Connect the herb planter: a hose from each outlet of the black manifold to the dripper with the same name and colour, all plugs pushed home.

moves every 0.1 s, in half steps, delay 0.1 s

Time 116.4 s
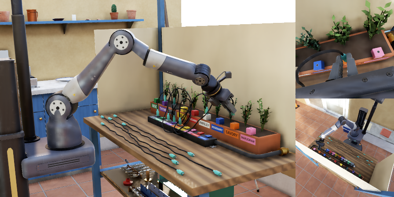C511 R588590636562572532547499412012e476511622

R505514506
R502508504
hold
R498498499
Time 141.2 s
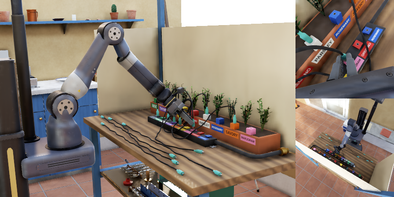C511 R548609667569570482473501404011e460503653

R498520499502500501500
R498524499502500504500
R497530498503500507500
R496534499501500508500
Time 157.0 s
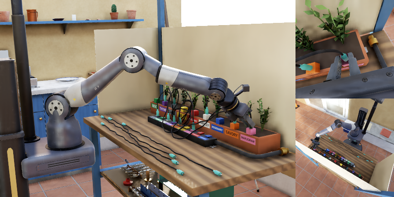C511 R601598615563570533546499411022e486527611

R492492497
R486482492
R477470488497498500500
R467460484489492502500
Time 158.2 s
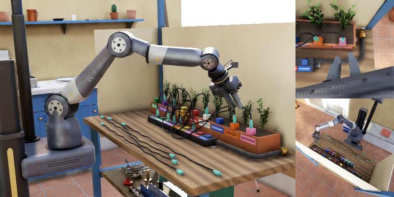C511 R583575604547586518570476433020e473510612

R458468462471478509500
R455476460471480509500
R454488457471480509500
R454498454470478510500
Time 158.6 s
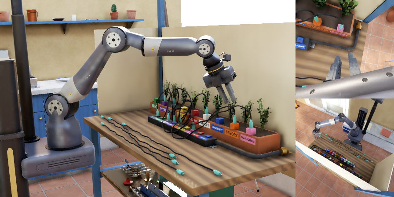C511 R574569595539592505581468451020e468506612

R453510456470480510500
R453516456471480509500
R456524458471478509500
R458530459470478510500
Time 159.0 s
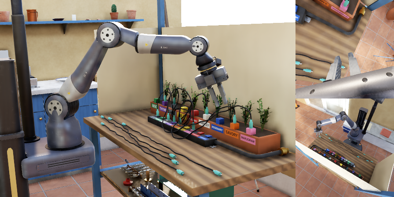C511 R564572585533594491590465473020e464502612

R460534463470480510500
R463538466471480509500
R466544468471478509500
R469546468471478509500
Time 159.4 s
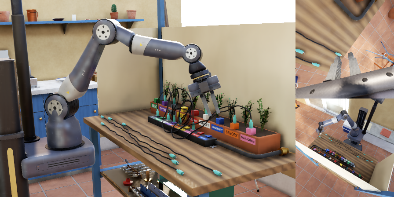C511 R556580577530592475595468496020e461499612

R474548471471480509500
R480552473471480509500
R484554474471480509500
R489556475471480509500
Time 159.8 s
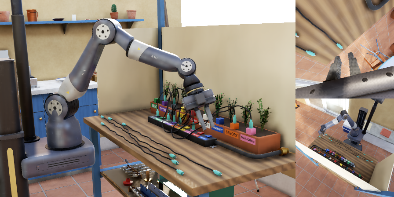C511 R551592571529587460596476517020e463501613

R495558476471478509500
R498556476471478509500
R499554477471480509500
R502552480473482507500
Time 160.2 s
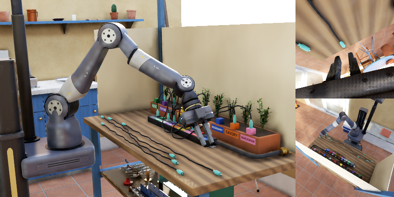C511 R550604565531579447592489537020e469506612

R505544484478484506500
R504534488485488504500
R501526491490494503500
R502516494494498501500
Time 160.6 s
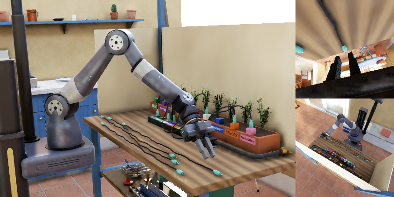C511 R551614562534572439588499547020e474512611

R501508496
hold
hold
hold
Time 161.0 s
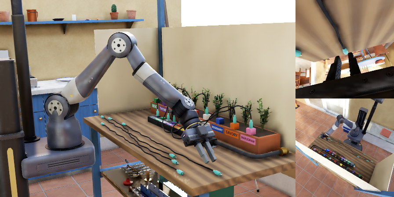C511 R552616561534571438588500548020e475513611

R508512486
R516524472500502500500
R516530467500504500500
R513526472
R508520481
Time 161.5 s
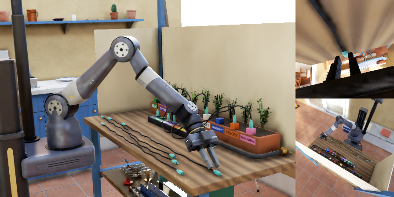C511 R555621556532571437589500546020e479519607

R504514488
hold
R500504497500500500480
hold
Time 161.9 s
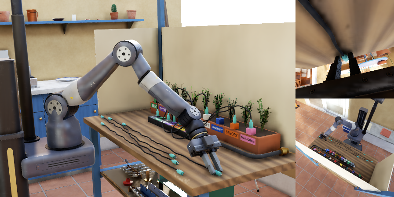C511 R556623554533571437589500546019e480520606

hold
hold
R501500498
R501490498
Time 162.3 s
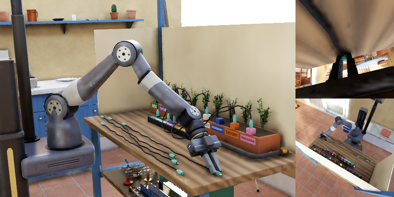C511 R556623554532571437589500546012e480521606

R500472497502502497500
R497444500505504489500
R495424506510506483500
R492410521514510478500
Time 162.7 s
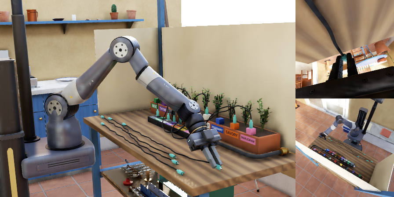C511 R556613554536571439590492544012e475513607

R487406538516512475500
R481418560518512476500
R478434578518512476500
R474444590520512475500
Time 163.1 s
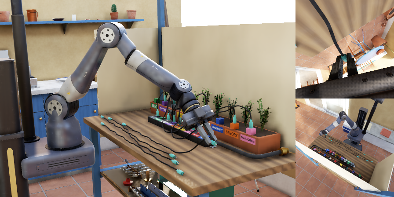C511 R552595566544571445590470533012e462500614

R471452595523512475500
R470460597524512478500
R471468598524512478500
R472472600524512478500
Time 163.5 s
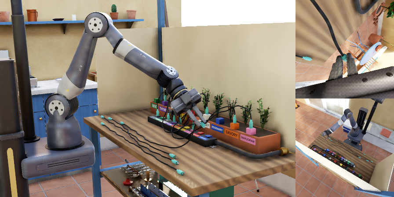C511 R546586587552571452584449517012e449491622

R470474602525512479500
R468478603526512482500
R469482601527510483500
R469484604529510484500
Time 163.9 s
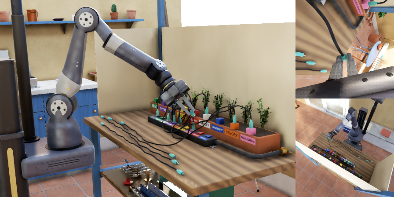C511 R539581610559571461576435499012e438487628

R469486604529512484500
R471488605529512484500
R471490605531512485500
R468492605531512488500
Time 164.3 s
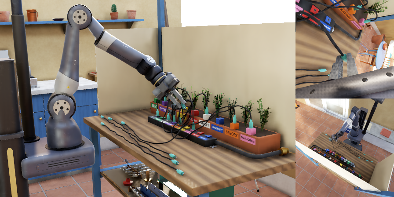C511 R532578633564571471567429477012e430484632

R469494604531512488500
R471496605531512488500
R470498607531510491500
R471500605533510492500
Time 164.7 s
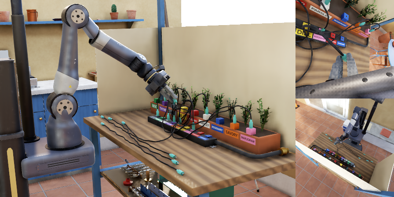C511 R525577656568570481558432455012e426484636

R471502605535512493500
R468506605534512495500
R468508605532512496500
R471510605534510497500
